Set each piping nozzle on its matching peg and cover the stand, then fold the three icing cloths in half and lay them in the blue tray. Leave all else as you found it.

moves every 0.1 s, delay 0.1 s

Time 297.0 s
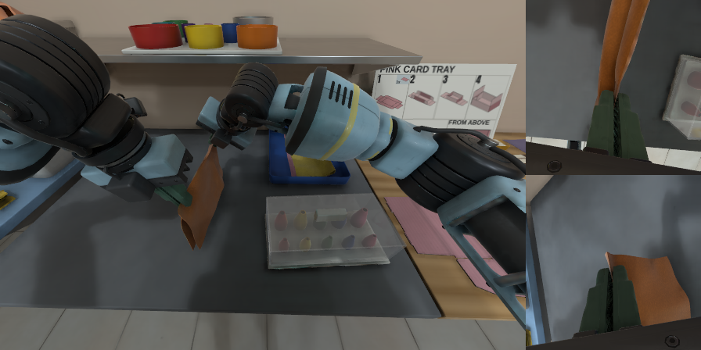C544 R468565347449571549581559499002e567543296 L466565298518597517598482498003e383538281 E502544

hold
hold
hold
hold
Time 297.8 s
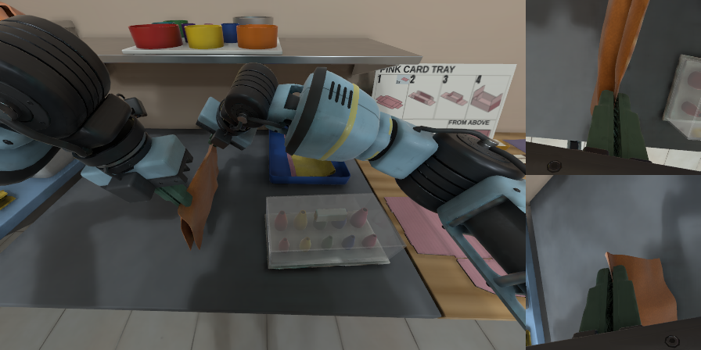C544 R468565347449571549581559499002e567543296 L465565298518597517598482498003e383538281 E502544

hold
hold
hold
hold
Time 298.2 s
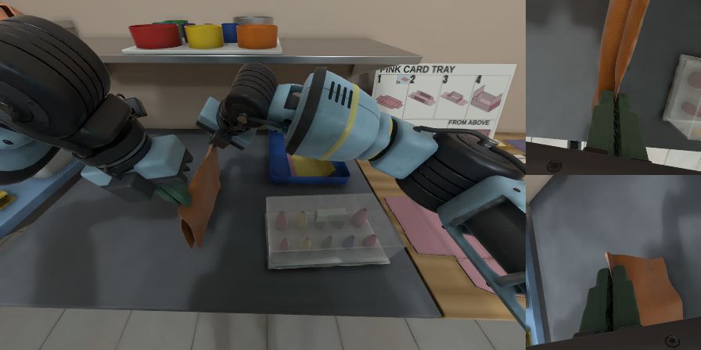C544 R468565347449571549581559499002e567543296 L465565298518597517598482498003e383538281 E502544

hold
hold
hold
hold
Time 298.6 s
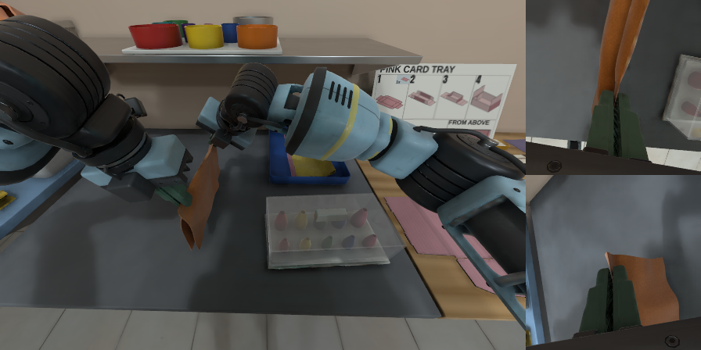C544 R468565347449571549581559499002e567543296 L465565298518597517598482498003e383538281 E502544

hold
hold
hold
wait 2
R501499504500500502500 L501499503500500498500
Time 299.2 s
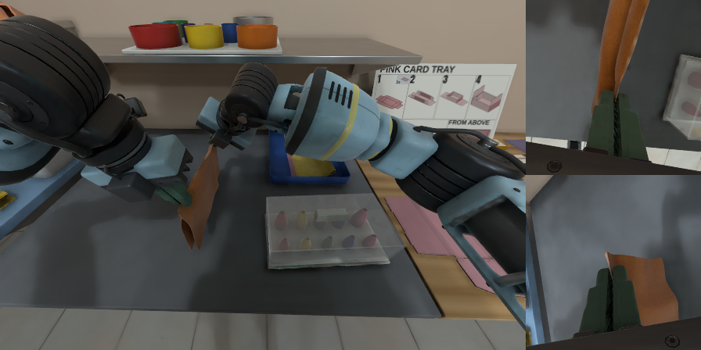C544 R468565347449571549581559499002e567543296 L465565298518597517598482498003e383538281 E502544

R503499507500501505500 L502499507500500495500
R504499511501501507500 L503499511500500492500
R504498514502501509500 L505499514500500490500
R506497517502502511500 L506498516500500489500
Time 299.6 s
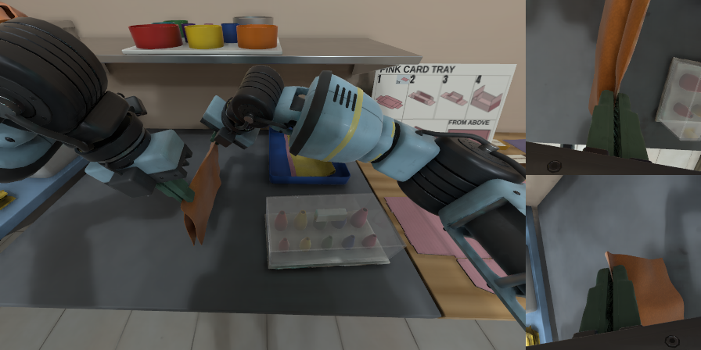C544 R469565351444566550576565499002e570547296 L467564301526595517596474498003e381541279 E502544

R507498518502502512500 L507498518500500488500
R507498519502501512500 L507498519500500487500
R508498519502502512500e511512497 L507498519500500486500
R508499519502502513500 L507499519500500486500
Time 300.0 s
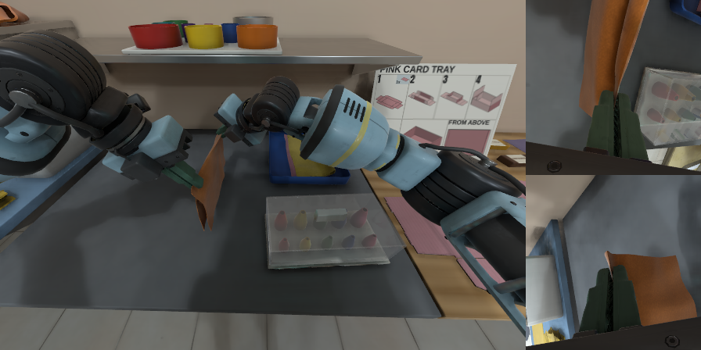C544 R472564359435554553563577499002e574553295 L470564309543589516590456499003e378546276 E502544

R508499519502502512500 L507500519501500487500
R508500519501502508500 L508500519500500489500
R508500520501501505500 L508500519500500491500
R508501520501501504500 L508500519500501492500
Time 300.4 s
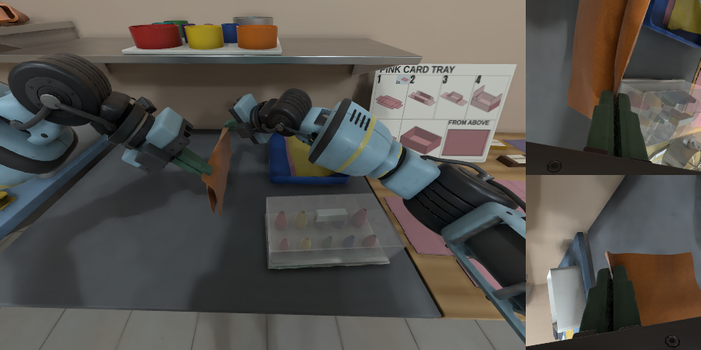C544 R475563367429543556551586499002e576557294 L473563318559579516580440499003e378551276 E502544

R509501520501502503500 L508501520500501492500
R509501520501502502500 L508501520499500492500e505506504
R509501520501501503500 L508501520499500492500
R510500520501501503500 L508501520500501492500
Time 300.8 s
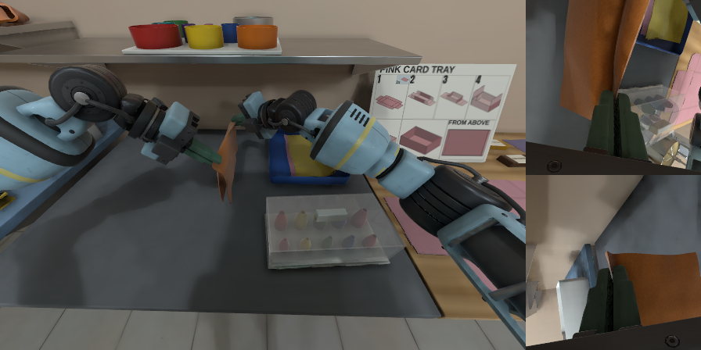C544 R479564376429539558547588499002e575558294 L477564327568572514572431499003e381554278 E502544

R511501521501502503500 L509501520500501492500
R511502520501502502500 L510501520499500492500
R510502519501502502500 L509501520499500493500
R511501519501502503500 L510501519500500493500
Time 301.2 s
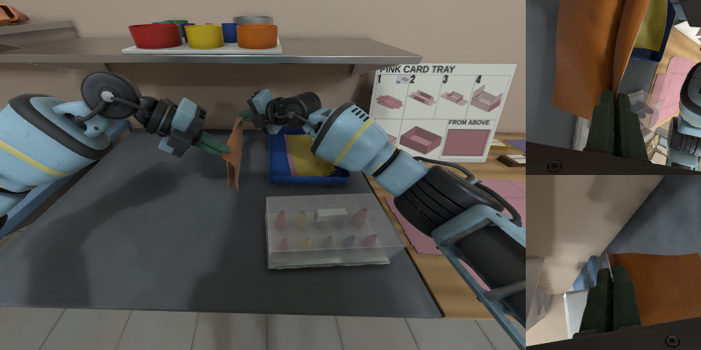C544 R484564385428535560544590499002e572559294 L481564335577563513564423499003e386559281 E502544

R512502519 L510502518500500492500
R512502519500501501500 L511502519500500493500
R512502520500501500500 L511502519500501494500
R514502520500501499500 L512502519499501495500
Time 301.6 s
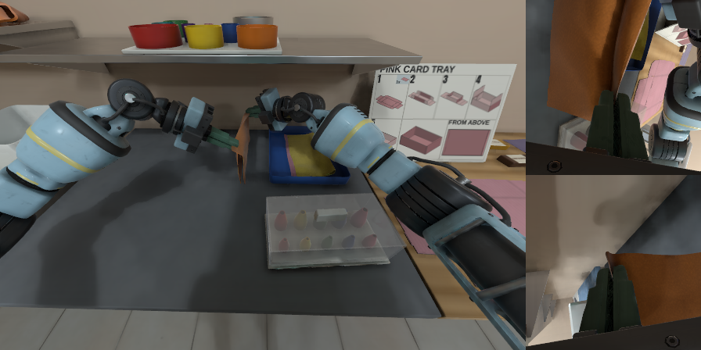C544 R489565393428533561541591499002e567558295 L486565344583555512555417499003e392562284 E502544

R515503518500500498500 L513503518499500495500
R516504514 L514503514500500495500
R516504510500501498500 L515504510500500495500
R518503506500501498500 L517504506
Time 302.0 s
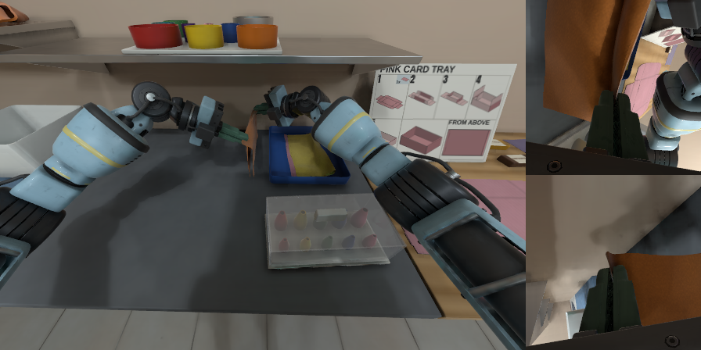C544 R496566400429535561543590499002e563556295 L492566351587548511548413499003e399565288 E502544

R520503503500500497500 L520503503500500500500
R522505501500500497500 L521504501
R522505501500500497500 L522505500500500501500
R521507501500500495500 L521506500500500503500
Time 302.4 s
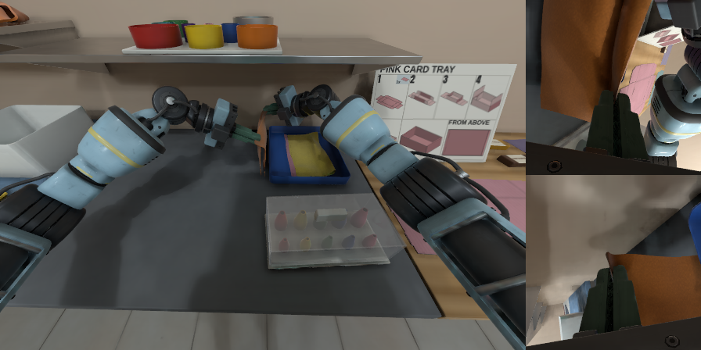C544 R505568402431538562547588499002e568556295 L501568352587548511548412499003e405566291 E502544

R519506501500500494500 L520506501500500504500
R519508500500500493500 L520508501500500505500
R519510500499500492500 L519509500500500505500
R519510501499500491500 L519510500500500505500
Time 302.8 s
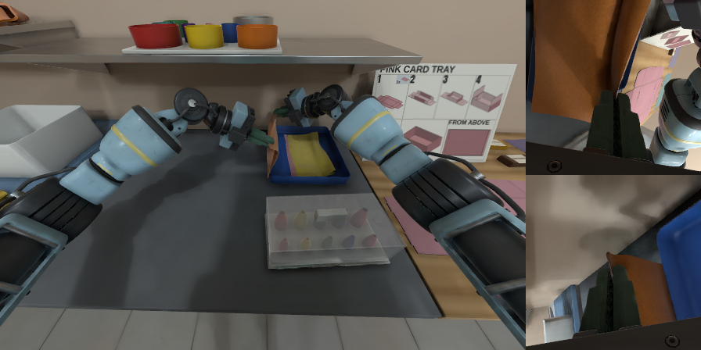C544 R514571402435544562555583499002e573555295 L510571352584553510554416499003e412564294 E502544

R519510501500500491500 L519510501500500505500
R518510501500500491500 L519510501500499506500
R518510501500500490500 L519510501501499506500
R518509501500500490500 L519509501501499505500
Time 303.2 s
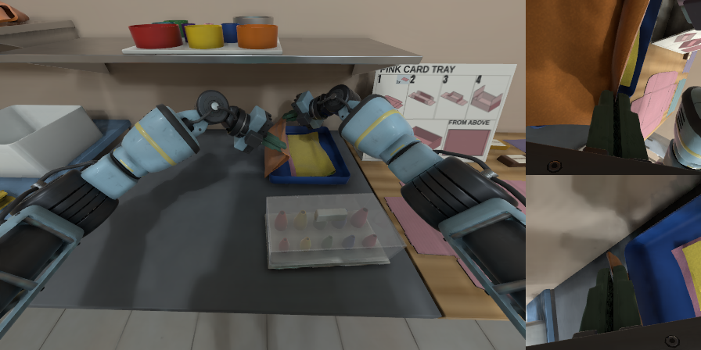C544 R522576402441553561566575498002e575554295 L519576352579560511560420499003e420561296 E502544

R518509501500500490500 L519509501501500505500
R518509501499500489500 L519509500500500505500
R518509500499500489500 L519510500500499506500
R516509500500500489500 L518509501501499506500
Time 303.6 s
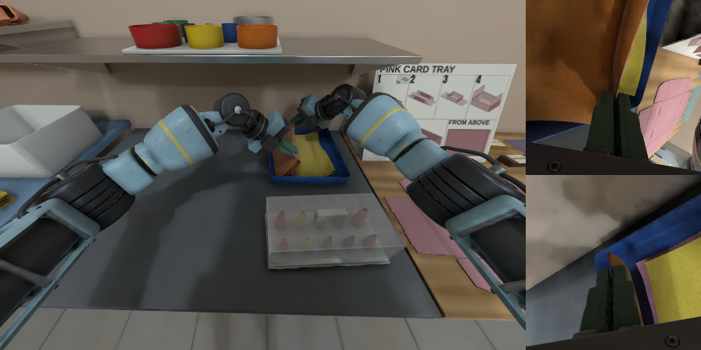C544 R530580403451562561578563498002e576552295 L527580353574566512566425499003e429559298 E502544

R516509501500500488500 L518508501501499505500
R516508501500500487500 L517508501501499505500
R515508501500500487500 L516508501501500506500
R515508500500500487500 L516508500500500506500
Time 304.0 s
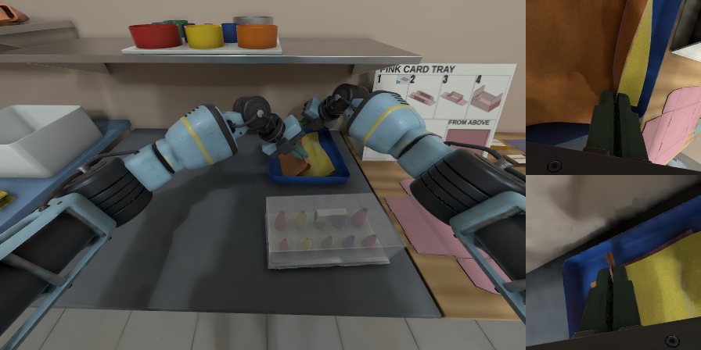C544 R537584403463570561588548498002e576550295 L535584353568572514573431498003e438557299 E502544

R515508500499500486500 L516509500500499505500
R514509500499500486500 L516509500501499505500
R512509500500500487500 L515508500501499504500
R512508500500500489500 L514508500501499504500
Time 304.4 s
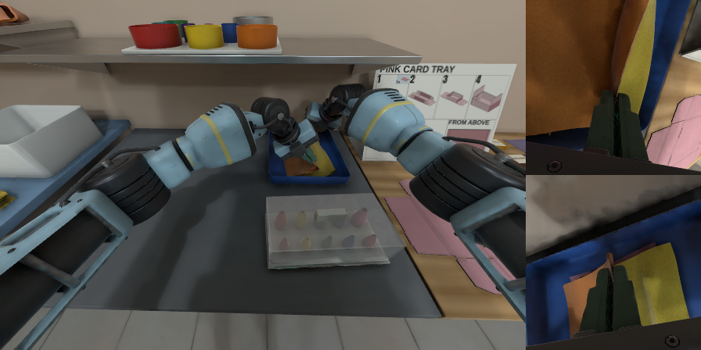C544 R544588403478577560596529498002e575548295 L542588353562577515578437498003e447555298 E502544

R510507500500500490500 L511507500501499504500
R507505500500500492500 L508505499
R504504500500500495500 L506504500501500501500
R502502500 L503502500500500501500
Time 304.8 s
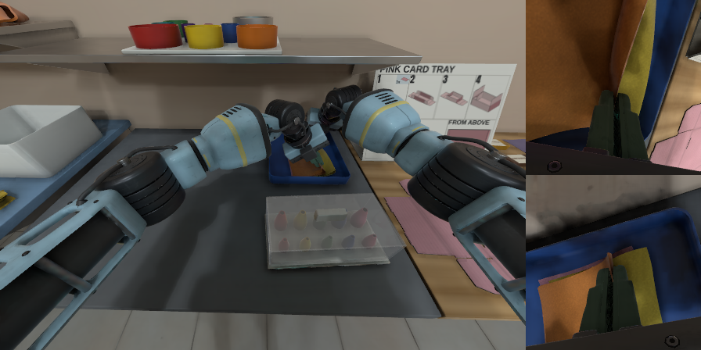C544 R548590403489579560599515499002e574548295 L546590353559579516580441499003e453554298 E502544

R501501500500500499500
hold
L500500500
R500500500500500500516 L500500500500500500515
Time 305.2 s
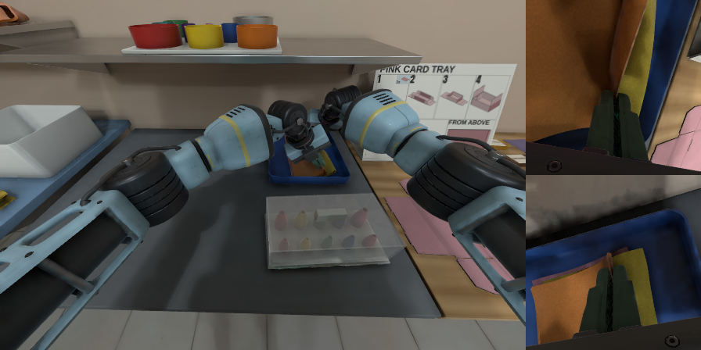C544 R548591403490579560599514498002e574548295 L547591353558580516581441499003e453554298 E502544

hold
hold
hold
hold
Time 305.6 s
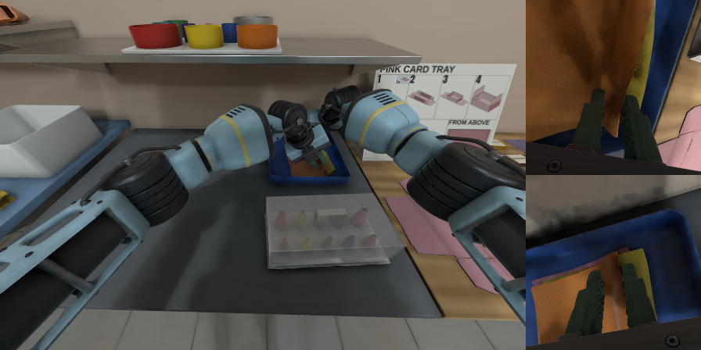C544 R548591403490579560599514499018e574548295 L547591353558580516581441499018e453554298 E502544

hold
R503501500 L502500500
R506501500500500499500 L505500500
R509501499500500498500 L508500500
R511501499499500498500 L509500500500500499500
R512501499499500497500 L509500500
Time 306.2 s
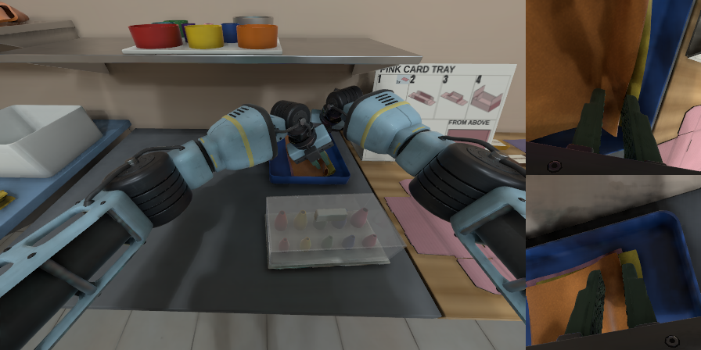C544 R551591403491580560599512498018e576548295 L549591353558580516581441499018e456553297 E502544

R510501499499500497500 L509500500500500499500
R508500499499500497500 L507499500
R507499498 L506498499501500499500
R504497497501500499500 L505495500501499498500
